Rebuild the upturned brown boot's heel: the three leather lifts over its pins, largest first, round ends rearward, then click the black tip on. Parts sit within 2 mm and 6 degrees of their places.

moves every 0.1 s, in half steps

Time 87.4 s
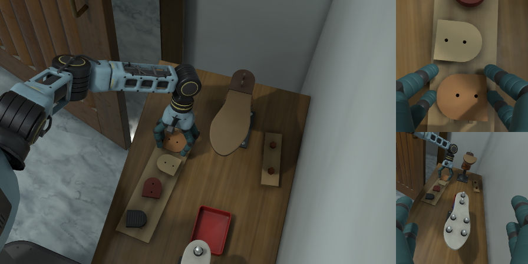C564 R486824284522536591596474487112t519434631i519566631m481566631r481434631e405836242 L496918441486591460406500533050t519532631i519466631m481460631r481540631e434839447

Lt500495500i500505500
Lt500495500i500505500
Lt500495500i500505500
Lt500495500i500505500
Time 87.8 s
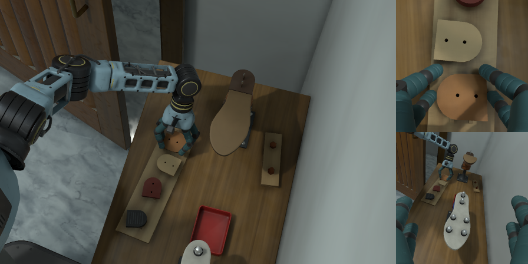C564 R486824284522536591596474487112t519434631i519566631m481566631r481434631e405836242 L496918441486591460406500533039t519526631i519471631m481460631r481540631e434839447

Lt500495500i500505500
Lt500495500i500506500
Lt500495500i500506500
Lt500495500i500506500
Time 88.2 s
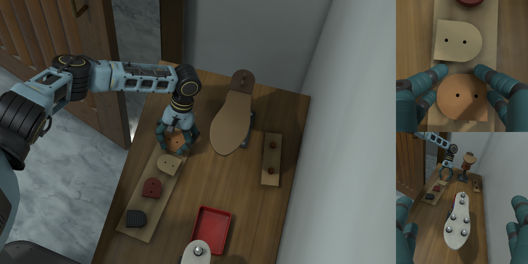C564 R486824284522536591596474487112t519434631i519566631m481566631r481434631e405836242 L496918441486591460406500533027t519520631i519477631m481460631r481540631e434839447

Lt500495500i500506500
Lt500495500i500506500
Lt500495500i500506500
Lt500495500i500506500
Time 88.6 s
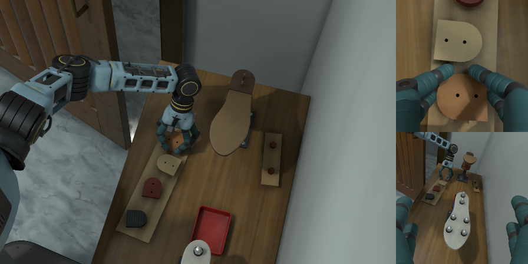C564 R486824284522536591596474487112t519434631i519566631m481566631r481434631e405836242 L496918441486591460406500533014t519514631i519484631m481460631r481540631e434839447

Lt500495500i500506500
Lt500495500i500506500
Lt500495500i500506500
Lt500495500i500506500
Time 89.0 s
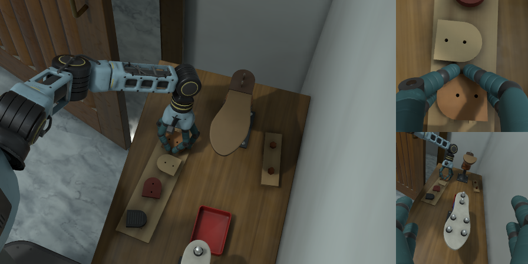C564 R486824284522536591596474487112t519434631i519566631m481566631r481434631e405836242 L496918441486591460406500533001t519508631i519491631m481460631r481540631e434839447

Lt500499500i500502500m500501500r500499500
Lt500498499i500504498m500506500r500494500
Lt500498498i500504497
Lt500496498i500505497m500507499r500493499
Lt500497499i500505498
hold
hold
hold
hold
hold
hold
hold
Li500504498
hold
Lt500498499
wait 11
Li500503498
hold
hold
L498496500
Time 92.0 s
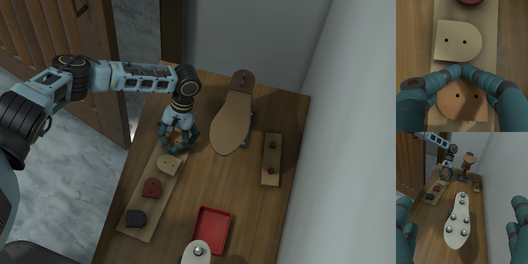C564 R486824284522536591596474487112t519434631i519566631m481566631r481434631e405836242 L496918441486591460406500533000t519506631i519493630m481461631r481539631e434839447

L498494500
L498490500
L498488500
L496486499
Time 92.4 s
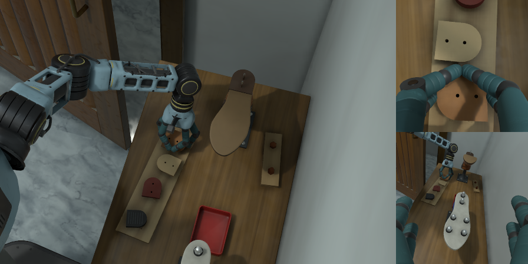C564 R486824284522536591596474487112t519434631i519566631m481566631r481434631e405836242 L496917442486591460406500533000t519506631i519493630m481461631r481539631e434839448

L496482499
L498478500
L498476498
L498480498
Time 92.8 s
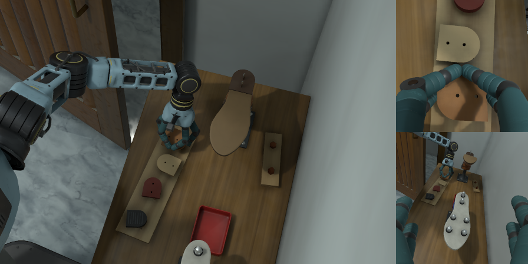C564 R486824284522536591596474487112t519434631i519566631m481566631r481434631e405836242 L496914442486591460406500533000t519506631i519493630m481461631r481539631e433838449

hold
hold
hold
hold
hold
Li500504499
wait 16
L498494500t500499499
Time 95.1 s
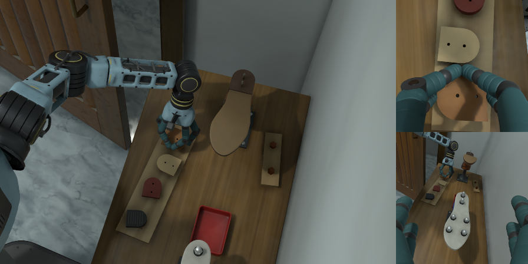C564 R486824284522536591596474487112t519434631i519566631m481566631r481434631e405836242 L496913441486591460406500533000t519506631i519493631m481461631r481539631e432838449

L498478500
L498458500500498500500
L498436500498488500500t500498499
L500420500496476501500
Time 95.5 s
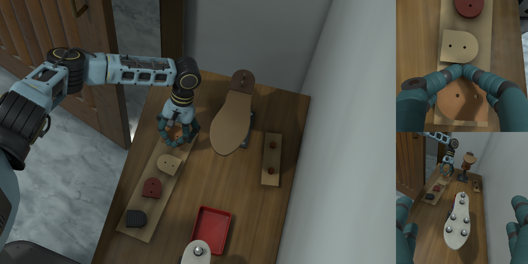C564 R486824284522536591596474487112t519434631i519566631m481566631r481434631e405836242 L496908442487591460405500532000t519507630i519493631m481461631r481539631e431836451

L502414502496464501500
L504414503494456501500e466486516
L506416503494452501500
L507418505494450501500
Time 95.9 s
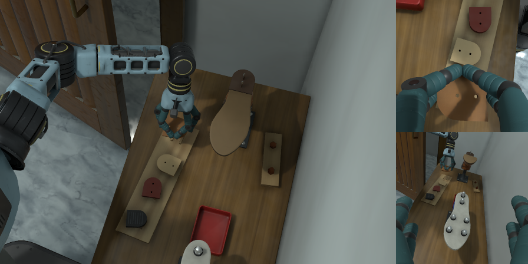C564 R486824284522536591596474487112t519434631i519566631m481566631r481434631e405836242 L497894442495590456401500511000t519507630i519493631m481461631r481539631e425834453

L509418507494450501500
L509420507494450499500
L511420509494450499500
L511420509494450499500
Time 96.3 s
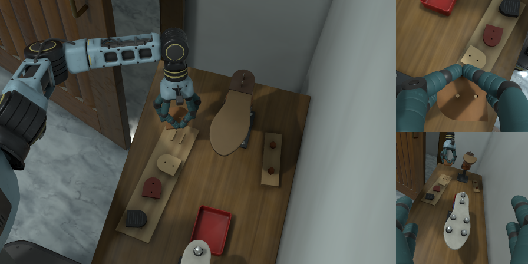C564 R486824284522536591596474487112t519434631i519566631m481566631r481434631e405836242 L499882443508588454401500484000t519507630i519493631m481461631r481539631e420834453

L513420512492450499500
L513420512492450497500
L514422514494450497500
L518424516494450497500
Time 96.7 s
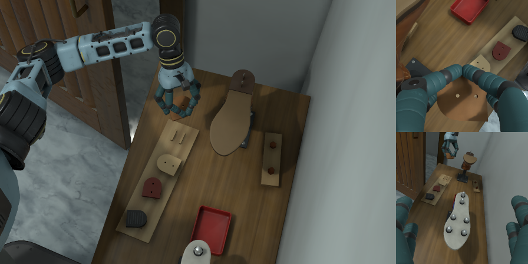C564 R486824284522536591596474487112t519434631i519566631m481566631r481434631e405836242 L502870445521587455409500457000t519507630i519493631m481461631r481539631e417835453

L521426523494450497500
L527430528495450495500
L534436535497450496500
L539444539497450496500
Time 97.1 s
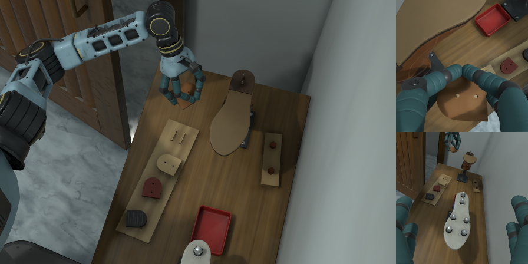C564 R486824284522536591596474487112t519434631i519566631m481566631r481434631e405836242 L507859450534585460424500434000t519507630i519493631m481461631r481539631e417835453

L545454544497450496500e519488509
L548464549497450496500e521486509
L552474551497450494500
L553484553497450494500
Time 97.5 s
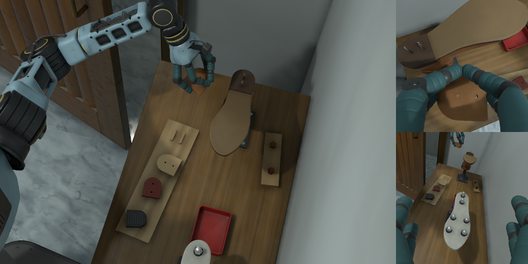C564 R486824284522536591596474487112t519434631i519566631m481566631r481434631e405836242 L515852457546583469445499417000t519507630i519493631m481461631r481539631e421833454

L553494553499450494500
L550500553499452494500
L544502548501458494500
L537504539501466496500
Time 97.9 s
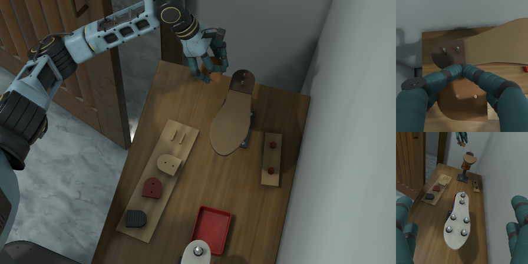C564 R486824284522536591596474487112t519434631i519566631m481566631r481434631e405836242 L524852466554582481468499405000t519507630i519493631m481461631r481539631e425832454

L525502525501478496500
L512500514
hold
hold
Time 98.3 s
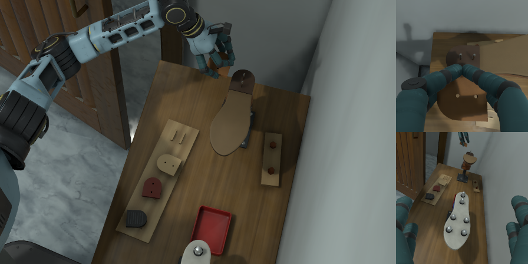C564 R486824284522536591596474487112t519434631i519566631m481566631r481434631e405836242 L527852470557581486477500403000t519507630i519493631m481461631r481539631e427832454

hold
hold
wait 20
L519500492500500498500
L544500486499498494500
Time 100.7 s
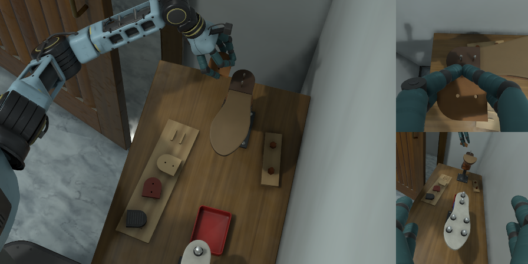C564 R486824284522536591596474487112t519434631i519566631m481566631r481434631e405836242 L529853469558581486477500403000t519507630i519493631m481461631r481539631e427832454

L565500478497498492500
L572502477497496492500e546480502
L563502478497498492500e540480503
L550502484
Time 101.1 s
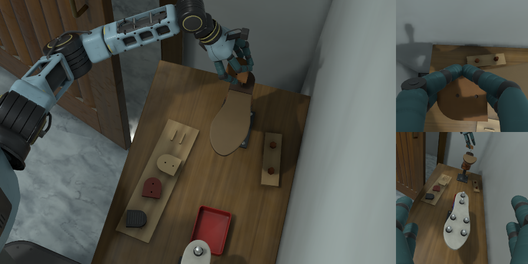C564 R486824284522536591596474487112t519434631i519566631m481566631r481434631e405836242 L540853466561578486479499402000t519507630i519493631m481461631r481539631e434829455

L530504490499498494500
L515508494
L504512497t500497499
L498514498
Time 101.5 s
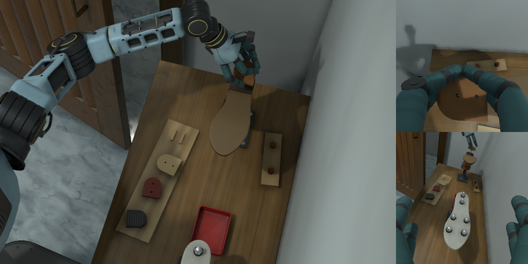C564 R486824284522536591596474487112t519434631i519566631m481566631r481434631e405836242 L543855465562577486479499402000t519506630i519493631m481461631r481539631e436828455

L496510497500500500500
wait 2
L498498500
Lt500498499
hold
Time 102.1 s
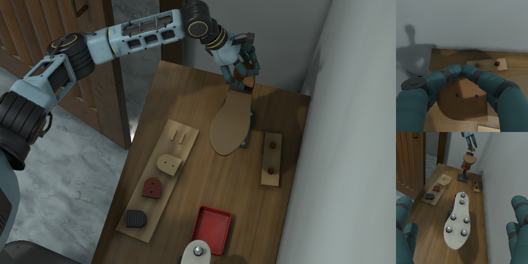C564 R486824284522536591596474487112t519434631i519566631m481566631r481434631e405836242 L543856465562577486479499402000t519506630i519493631m481461631r481539631e436829454

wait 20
L496498497
L496500497
L496504499
L496506499t500499499
L496508499
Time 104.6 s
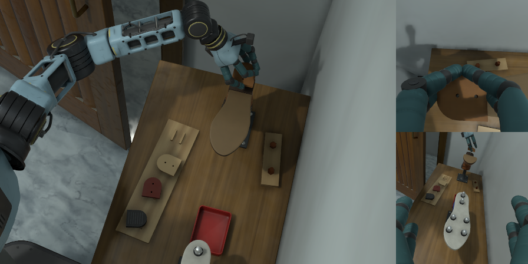C564 R486824284522536591596474487112t519434631i519566631m481566631r481434631e405836242 L543857465562577486479499402000t519507630i519493631m481461631r481539631e436829454

L496508497
hold
Lt500498500
L496500499
hold
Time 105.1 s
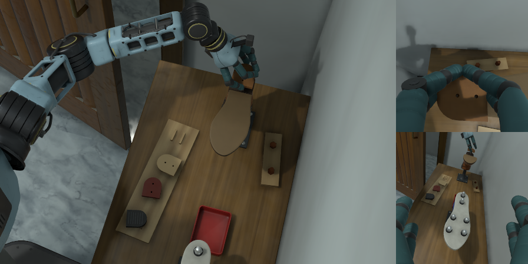C564 R486824284522536591596474487112t519434631i519566631m481566631r481434631e405836242 L543858465562577486479499402000t519507631i519494631m481461631r481539631e435830454

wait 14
Lt500497499
hold
hold
Lt500498499
hold
hold
hold
hold
hold
hold
hold
hold
hold
L498504498
L498512498
L498518498
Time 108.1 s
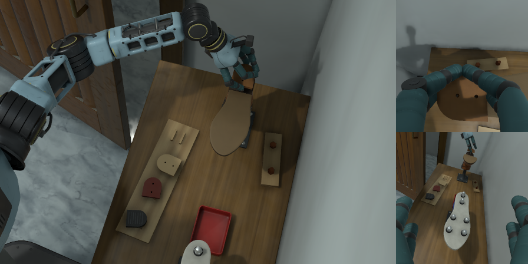C564 R486824284522536591596474487112t519434631i519566631m481566631r481434631e405836242 L543859465562577486479499402000t519506630i519493631m481461631r481539631e435830454

L496522499
L496520499
L496516499
L498510500
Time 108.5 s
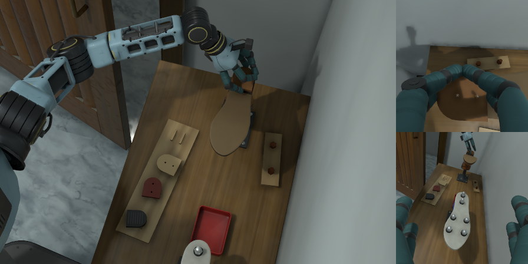C564 R486824284522536591596474487112t519434631i519566631m481566631r481434631e405836242 L543863465562577486479499402000t519506630i519493631m481461631r481539631e435831453

hold
hold
L496498497
hold
Li500503498
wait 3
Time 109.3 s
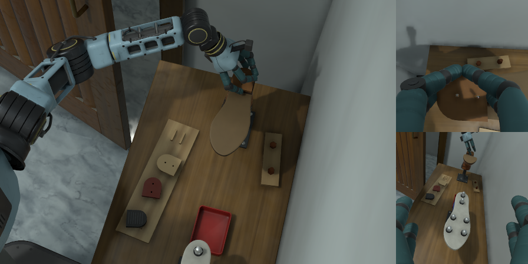C564 R486824284522536591596474487112t519434631i519566631m481566631r481434631e405836242 L543863465562577486479499402000t519507630i519493630m481461631r481538631e435831453

Li500503499
Lt500499499m500506500
hold
hold
Lm500506500
Lt500498500
Lr500495500
hold
Lt500498499
hold
hold
hold
Li500504499
hold
hold
hold
hold
hold
hold
hold
hold
hold
hold
hold
hold
Li500503498
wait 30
Lt500503501i500498500m500504500r500496500
L498496500t500520503i500481503m500499500r500502500
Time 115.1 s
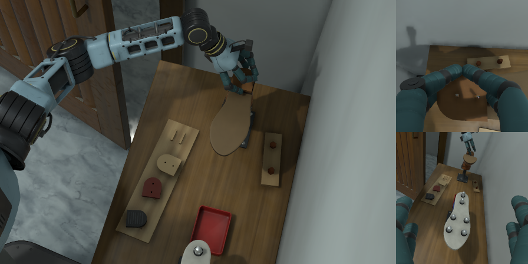C564 R486824284522536591596474487112t519434631i519566631m481566631r481434631e405836242 L543863465562577486479499402000t519508631i519492630m481461631r481539631e435831453

Lt500534502i500464502m500493500r500507500
L498494498t500536499i500462500m500492500r500509500
Lt500524498m500493500r500509500
L496496497t500511498i500487498r500508500
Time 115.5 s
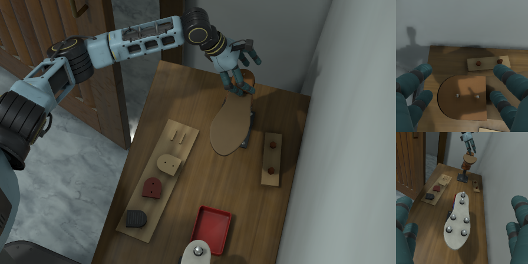C564 R486824284522536591596474487112t519434631i519566631m481566631r481434631e405836242 L543863465562577486479499402074t519546631i519455632m481454631r481545631e435831453

Lr500507500
Lr500506500
hold
Lr500506499
L496494497
L494468499
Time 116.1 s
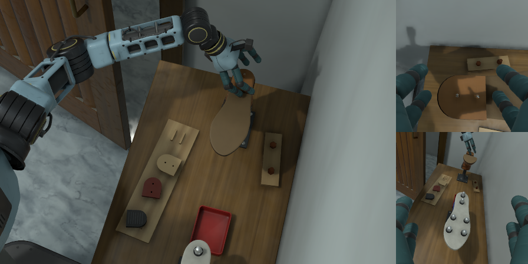C564 R486824284522536591596474487112t519434631i519566631m481566631r481434631e405836242 L543863465562577486479499402079t519547631i519453631m481453631r481549631e435831453

L490436501500498500500
L467410508500488500500r500499500
L436400514500476498500r500497500
L401418519500464498500r500496501
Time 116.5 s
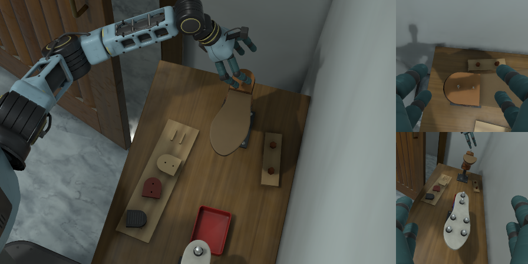C564 R486824284522536591596474487112t519434631i519566631m481566631r481434631e405836242 L537850466564577490486499401079t519548631i519453631m481453631r481550631e433830454

L374444522500454498500e407540488
L362482508500450500500e391552472
L359514485500446500500r500499500e381558454
L373544453502446500500
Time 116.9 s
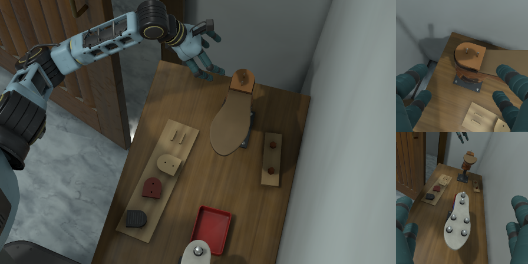C564 R486824284522536591596474487112t519434631i519566631m481566631r481434631e405836242 L517847467564576508513499401079t519547631i519452631m481453631r481548631e417838451

L393562425502444500500
L414574402500446500500
L430580390500446498500
L440588387500446498500e446544422
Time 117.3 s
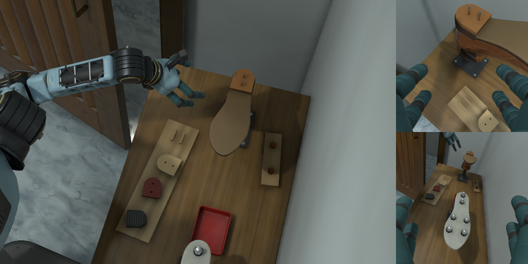C564 R486824284522536591596474487112t519434631i519566631m481566631r481434631e405836242 L503859453559576528542500409079t519548631i519452631m481453631r481547631e402847439

L448594388500446498500e460540422
L455602395498446498500e474540420
L462610404498446498500e485540413
L468620419500446498500e496540411
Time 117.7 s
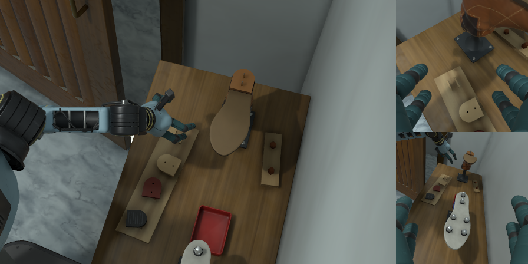C564 R486824284522536591596474487112t519434631i519566631m481566631r481434631e405836242 L496876438549575544567500426079t519548631i519452631m481453631r481547631e396854426

L475628432502448498500
L482634449502450498500e513540383
L491636464502452498500e522538364
L495624477502458500500e530528383
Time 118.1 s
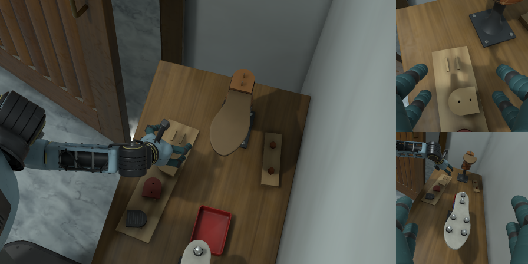C564 R486824284522536591596474487112t519434631i519566631m481566631r481434631e405836242 L494897431535574557585500448079t519548631i519452631m481453631r481547631e397860409

L496602485500468500500
L497568492500480500500
hold
hold
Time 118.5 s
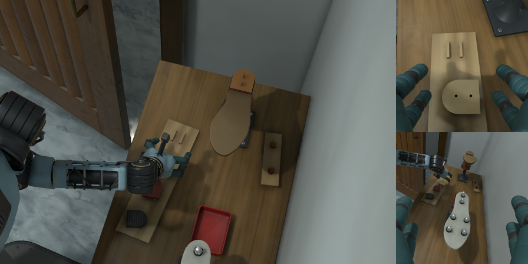C564 R486824284522536591596474487112t519434631i519566631m481566631r481434631e405836242 L493908429528574561591500458079t519548631i519452631m481453631r481547631e401862399

L498504502500498500500
hold
hold
L499512504t500499500i500501500
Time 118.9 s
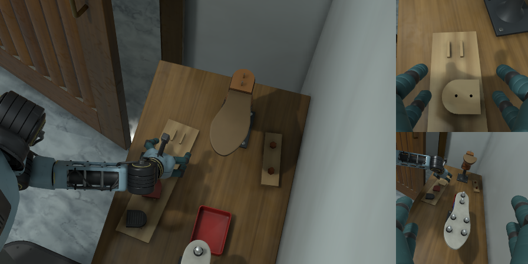C564 R486824284522536591596474487112t519434631i519566631m481566631r481434631e405836242 L493909429528574561591500458079t519548631i519452631m481453631r481547631e401862398

L499524506t500489500i500515500m500515500r500485500
L499536506t500497500i500503500m500503500r500497500
L497538504t500485499i500522498m500522498r500478498
L498534502t500503500i500496500m500496500r500504500
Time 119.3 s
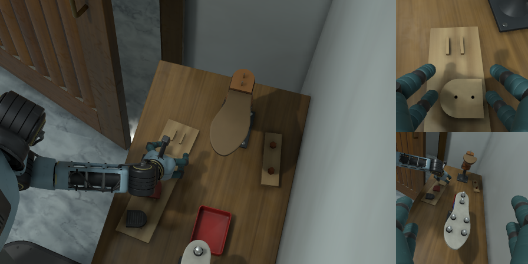C564 R486824284522536591596474487112t519434631i519566631m481566631r481434631e405836242 L493914430528574561591500458055t519537631i519465631m481465631r481535631e402862398

L498526502e506502489
L498516502
hold
hold
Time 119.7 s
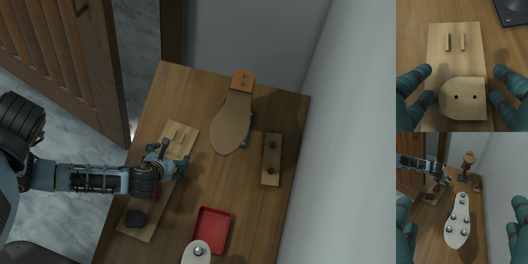C564 R486824284522536591596474487112t519434631i519566631m481566631r481434631e405836242 L493917430528574561591500458071t519544631i519457631m481457631r481543631e402862397

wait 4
L500500500
hold
L500500502
hold
hold
Lt500495500i500504500m500504500r500496500
hold
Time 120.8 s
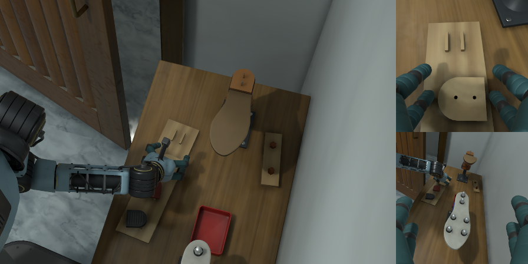C564 R486824284522536591596474487112t519434631i519566631m481566631r481434631e405836242 L493917430528574561591500458068t519542631i519458631m481458631r481542631e403862397

Lt500495500i500504500
Lt500496500i500504500m500504500r500496500
Lt500496500i500505500m500505500r500495500
Lt500484498i500525496m500525496r500475496
